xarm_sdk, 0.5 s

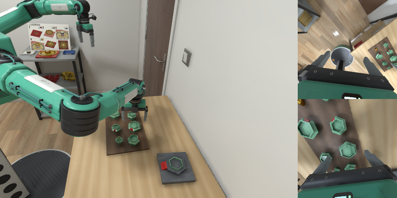R 465 -555 90, -1 0 -100, 65 -76 -1, 110. L 578 -28 367, 0 0 -100, 0 -100 0, 110. Base. Camera -62 -1004 706, 68 47 -57, 61 -79 7
right.set_servo_cartesian([464.5, -555.2, 90.2, -179.6, 0.1, 40.8])
right.set_gripper_position(850)
left.set_servo_cartesian([577.5, -28.1, 367.4, -179.9, 0.1, 0.0])
left.set_gripper_position(850)
base.move(0.0, 0.0, 0.0)

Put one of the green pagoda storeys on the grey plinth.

right.set_servo_cartesian([463.9, -559.0, 46.6, -180.0, 0.2, 40.8])
right.set_gripper_position(634)
left.set_servo_cartesian([577.5, -28.2, 367.4, -180.0, 0.1, 0.0])
